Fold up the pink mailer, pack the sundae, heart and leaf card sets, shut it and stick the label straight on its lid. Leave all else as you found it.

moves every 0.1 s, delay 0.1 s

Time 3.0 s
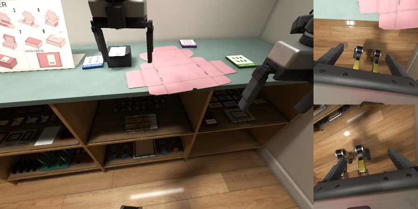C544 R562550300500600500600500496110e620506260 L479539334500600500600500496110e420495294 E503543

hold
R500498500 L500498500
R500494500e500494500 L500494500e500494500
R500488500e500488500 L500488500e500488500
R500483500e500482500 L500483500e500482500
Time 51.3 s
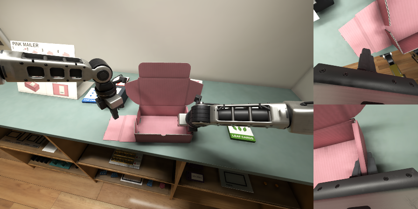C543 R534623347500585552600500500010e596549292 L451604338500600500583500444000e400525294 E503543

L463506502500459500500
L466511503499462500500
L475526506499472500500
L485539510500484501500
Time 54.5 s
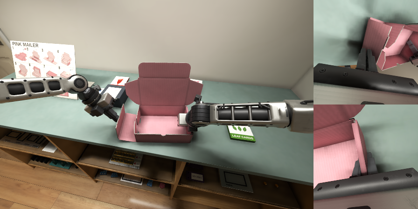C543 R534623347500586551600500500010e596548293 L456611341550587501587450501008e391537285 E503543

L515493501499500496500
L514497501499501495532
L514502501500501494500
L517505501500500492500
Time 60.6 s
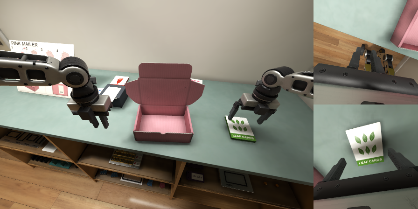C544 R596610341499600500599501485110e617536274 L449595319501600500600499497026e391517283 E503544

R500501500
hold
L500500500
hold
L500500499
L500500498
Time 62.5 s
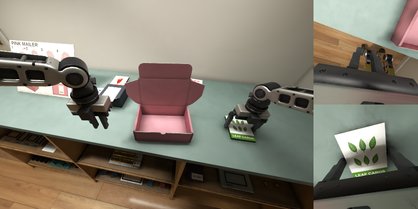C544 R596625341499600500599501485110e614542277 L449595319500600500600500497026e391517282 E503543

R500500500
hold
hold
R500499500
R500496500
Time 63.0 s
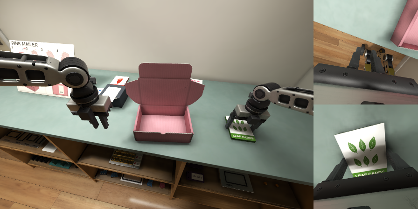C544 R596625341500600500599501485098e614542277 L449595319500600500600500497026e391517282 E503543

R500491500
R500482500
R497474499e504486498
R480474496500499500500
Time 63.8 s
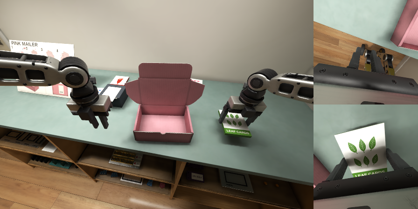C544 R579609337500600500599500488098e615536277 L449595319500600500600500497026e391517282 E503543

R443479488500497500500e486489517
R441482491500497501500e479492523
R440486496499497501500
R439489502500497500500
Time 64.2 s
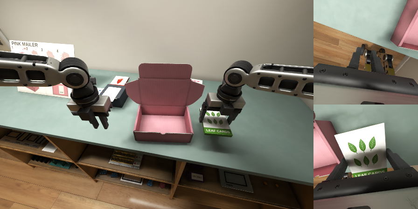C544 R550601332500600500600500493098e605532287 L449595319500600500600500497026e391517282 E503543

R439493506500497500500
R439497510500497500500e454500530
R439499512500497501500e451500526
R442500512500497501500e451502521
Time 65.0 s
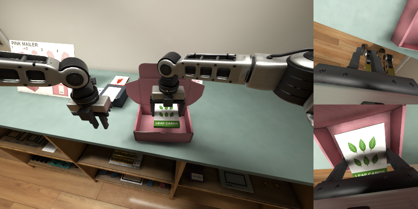C544 R506599338500600500600500501098e569533304 L449595319500600500600500497026e391517282 E503543

hold
hold
hold
hold
R501506504500501500500
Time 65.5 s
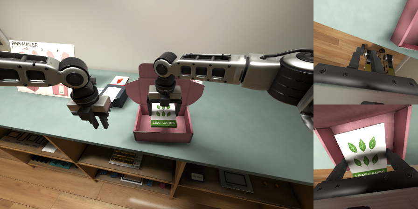C544 R506599339500600500600500501098e568533304 L449595319500600500600500497026e391517282 E503543

R501513507500502500500
R500524507
R500531505500501500500
R500535502
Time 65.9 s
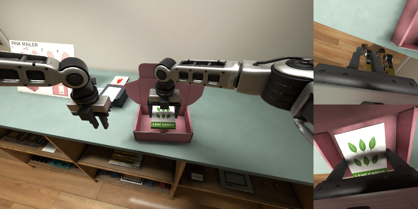C544 R506606341500600500600500499098e567537304 L449595319500600500600500497026e391517282 E503543

R500535501
R500529500e496513498
R501522500e496509499
R500515500e497507499
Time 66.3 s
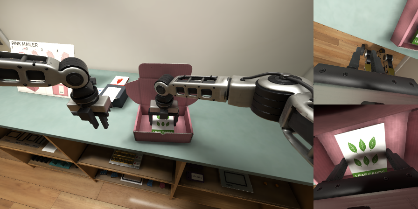C544 R506621341500600500600500498098e564545303 L449595319500600500600500497026e391517282 E503543

R500510500
R500504500
R500501500500500500513
hold
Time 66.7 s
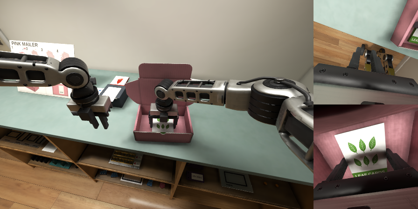C544 R506624341500600500600500498103e563547303 L449595319500600500600500497026e391517282 E503543

hold
hold
R500499500
R500493500
R500485500
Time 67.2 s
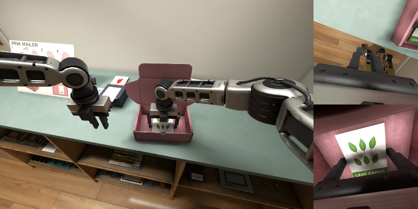C544 R506623341500600500600500498110e563547303 L449595319500600500600500497026e391517282 E503543

R500470500
R500458499
R500453496e510473501
R503457492e512474500
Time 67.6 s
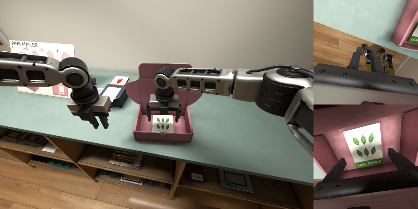C544 R506609341500600500600500498110e566541304 L449595319500600500600500497026e391517282 E503543

R515467486e523479496 Le502498501
R530476480
R541478475
R547477472
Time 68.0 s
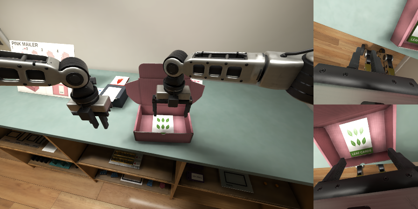C544 R517594333500600500600500498110e581530301 L449595319500600500600500497026e391517283 E503543

R549475470499501500500
R549474470e550485469
R549475470e545486466
R549475470e544490461
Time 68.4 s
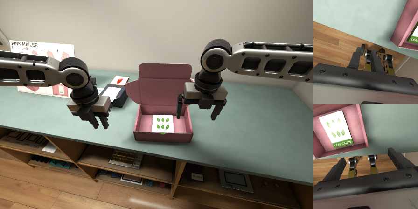C544 R538583321499600500600501497110e603524288 L449595319501600500600499497026e391517283 E503543

R547476471e538493460
R543478474
R532484481
R521490488
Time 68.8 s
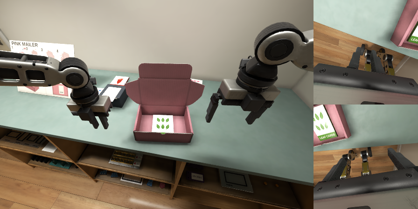C544 R556574310499600500600501497110e618522272 L449595319500600500600500497026e391517283 E503543

R510496495
R503499499
hold
hold
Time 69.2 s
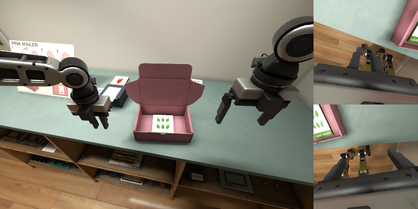C544 R559573309499600500600500497110e619522270 L449595319500600500600500497026e391517282 E503543

R500500500 B499500503
B494500513
B488500527
R499499499 B482499541
L498500499 B477499553
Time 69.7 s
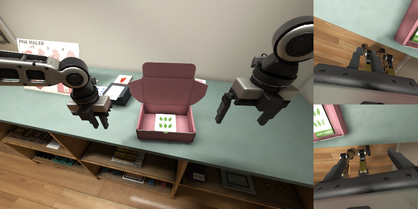C544 R558573309499600499600500497110e619522270 L449595319500600500600500497026e391517282 E503544

R499500500 B472498563
R499500500 L499500499 B469498570
B468498573
B469498574
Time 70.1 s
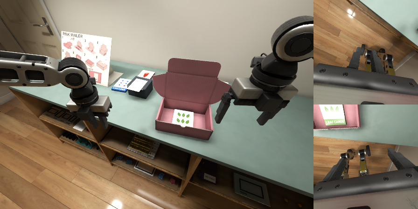C544 R558573309500600499600500497110e617522272 L448595319501600500600499497026e389517277 E503544

B470498571
B472498566
B475499557
B480499546
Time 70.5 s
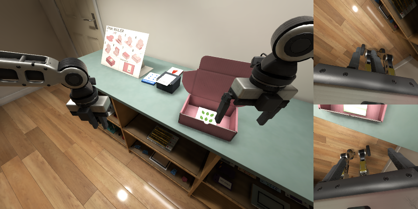C544 R558573309500600499600500497110e619522270 L448595319501600500600499497026e391517282 E503543

B485499534
L501500501 B491500520
R501500500 B499500509
R501500500 L501500501 B507500509
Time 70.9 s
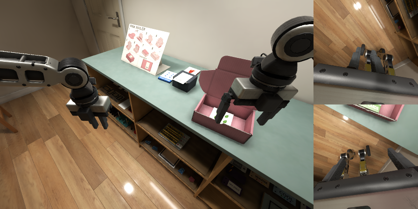C544 R558573309500600500600500497110e619522271 L448595319501600500600499497026e390517283 E503543

B516500519
B524501532
B532501543
L499501500 B540502553
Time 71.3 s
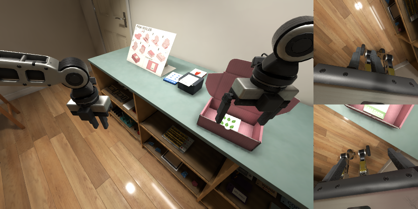C544 R558573309500600500600500497110e618522274 L449595319500600500600500497026e390517283 E503543

B546503562
R499501502 B551503569
B555504574
L499500500 B558504577
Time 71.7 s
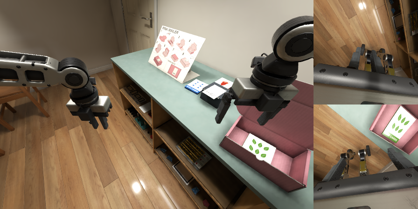C544 R558573309500600500600500497110e617522277 L448595319500600500600500497026e389517282 E503543

R499500500 B559504578
B558504577
B556504575
B553504571
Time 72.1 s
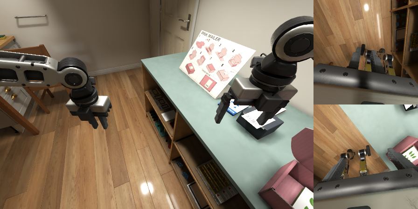C544 R558573309500600499600500497110e617522276 L448595319500600500600500497026e389517282 E503544

B549503566
B543503558
B536502548
R501499499 B528501538
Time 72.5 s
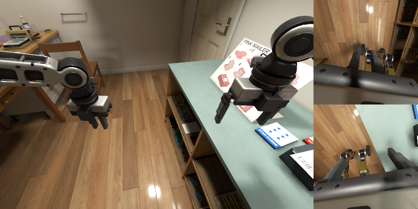C544 R558573309500600499600500497110e618522274 L448595319501600500600499497026e389517282 E503544

L501500500 B520500527
B511500515
R501500498 L501499500
hold
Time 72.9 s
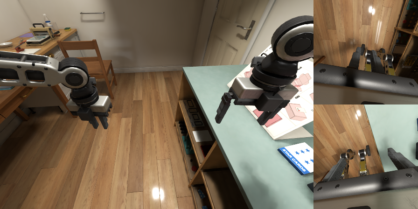C544 R558573309500600499600500497110e619522270 L449595319501600500600499497026e391517282 E503544

hold
R500500501
hold
hold
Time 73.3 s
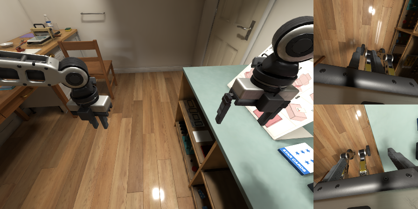C544 R559573309500600499600500497110e619522270 L449595319500600500600500497026e391517282 E503543

hold
E495500
E476500
E447500
E414500
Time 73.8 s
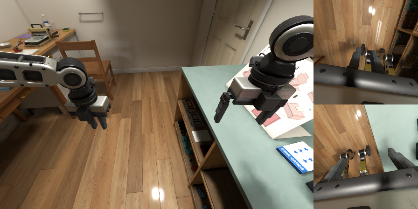C544 R555573312500600499600500502110e617522276 L444595316500600500600500502026e388517277 E501543

E385500
E363500
E350500
E348500
